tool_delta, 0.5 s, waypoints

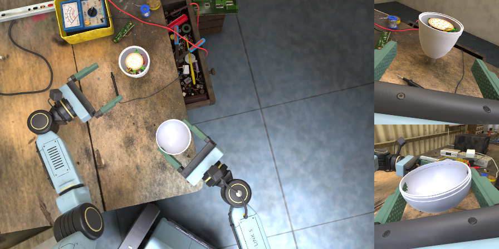R -42 819 57, -74 0 68, 66 -23 72, 84. L -247 917 223, 78 17 61, 62 -1 -79, 110. Camera 1010, -1 99 11, 100 1 0

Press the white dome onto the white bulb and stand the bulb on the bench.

R500500500500500500490 L503502537500499500500
